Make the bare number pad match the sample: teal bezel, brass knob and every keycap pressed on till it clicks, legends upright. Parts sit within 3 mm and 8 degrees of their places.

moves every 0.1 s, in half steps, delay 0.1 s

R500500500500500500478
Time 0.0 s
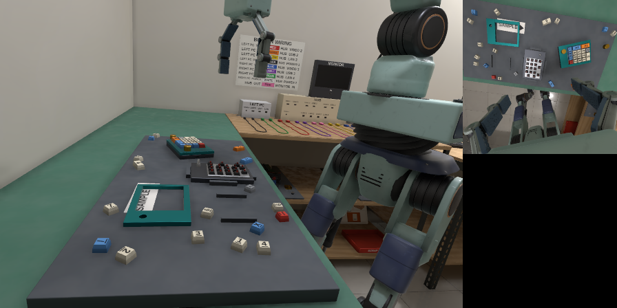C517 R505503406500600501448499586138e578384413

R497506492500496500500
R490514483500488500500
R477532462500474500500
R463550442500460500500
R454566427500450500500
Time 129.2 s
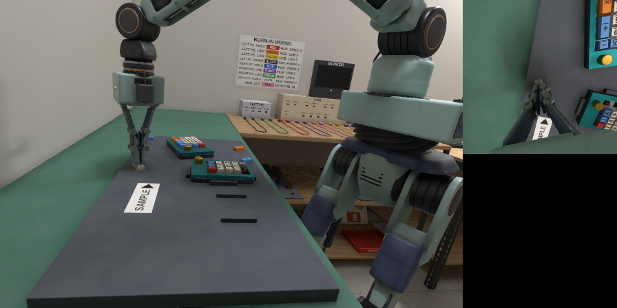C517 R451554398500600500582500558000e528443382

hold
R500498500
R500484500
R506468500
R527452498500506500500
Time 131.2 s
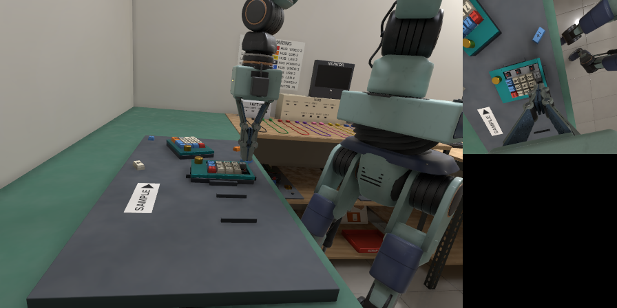C517 R513544393500600500599500514000e566407370

R500500500500500500540
R496492500
R491484501
R487484501
R482490501
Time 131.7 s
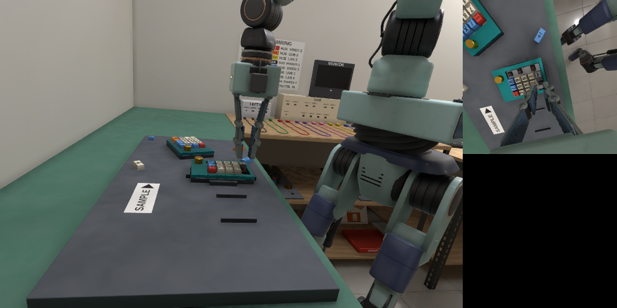C517 R512542393500600500599500514024e566406370

R482496501
R489500500
R494500500
hold
hold
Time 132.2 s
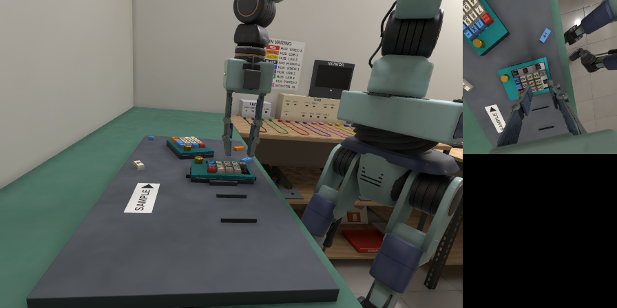C517 R509541393500600500599500514040e565407370

hold
R485500500500496500486
R462500502500490500500
R431500504500484500500
R404498508500478500500
R388498508500474500500
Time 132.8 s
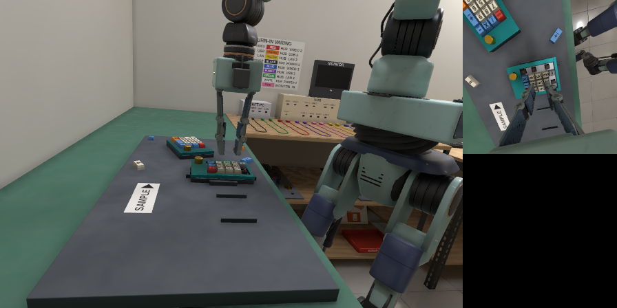C517 R500541394500600500598500521026e560410370

R382500508500472500500
R378504508499472502500
R380510509499472502500e429566525
R382524508499472502500e428580529
R392538505498474504500
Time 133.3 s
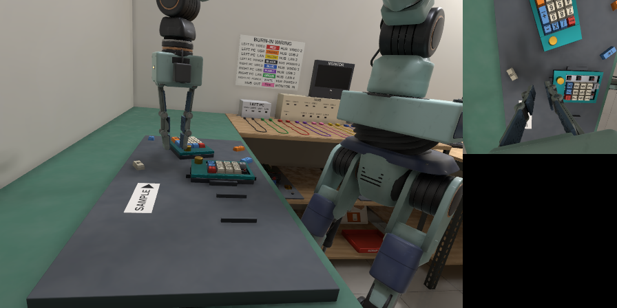C517 R469542396501600501589498545026e541426375

R422536505498482504500
R449524503498488504500
R476512501
hold
hold
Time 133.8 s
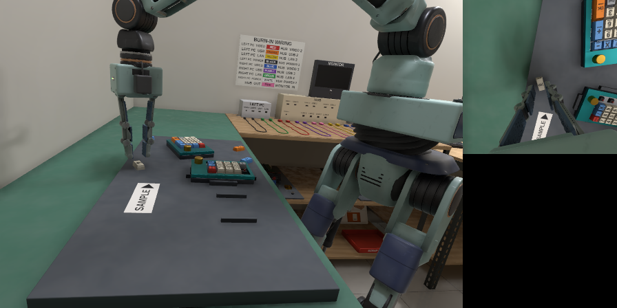C517 R451549397501600500581499558026e529441382

hold
R502512501
R506524502
R504524502
R500514500
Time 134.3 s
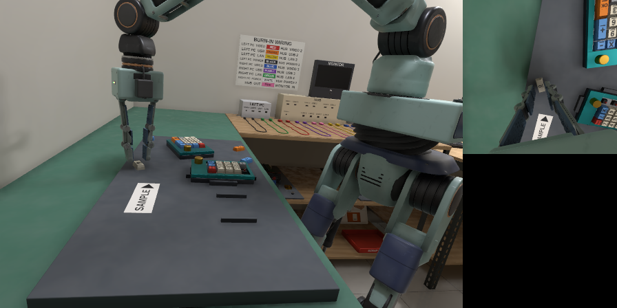C517 R451552397500600500581500558026e529442382

R499506502
hold
hold
R500500500500500500474
hold
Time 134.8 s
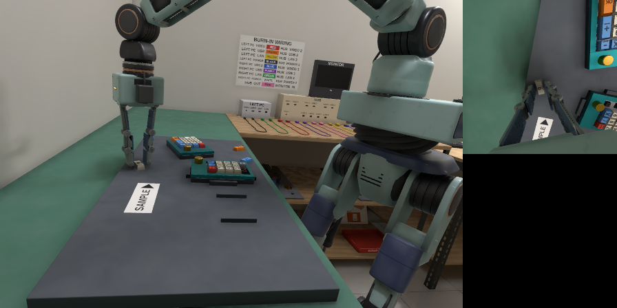C517 R451554398500600500581500558026e528443382

hold
hold
hold
hold
hold
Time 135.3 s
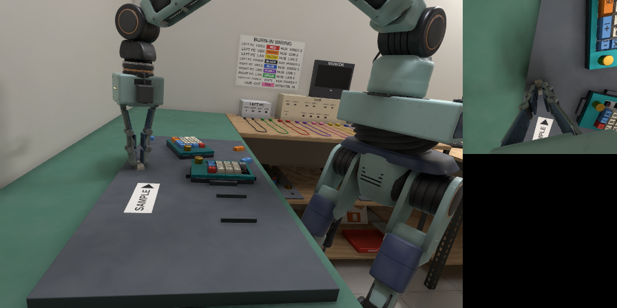C517 R451554398500600500581500558013e528443382

hold
R503484499
R507466499500502500500
R527450498500506500500
R551450497501510498500
R583464493501518498500
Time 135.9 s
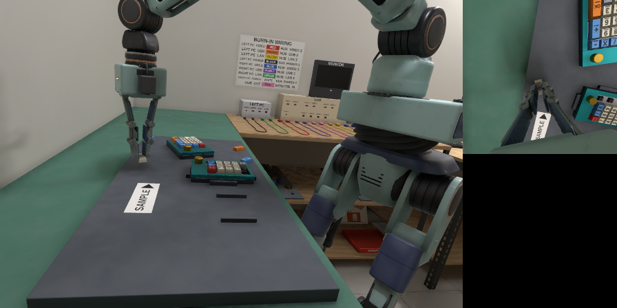C517 R454548397500600500583500556013e531437381

R605486491501524498500e564436459
R620498491501526498500e571438460
R623500490501526498500e569442468
R622502492501528498500e567448474
R623502490502528496500
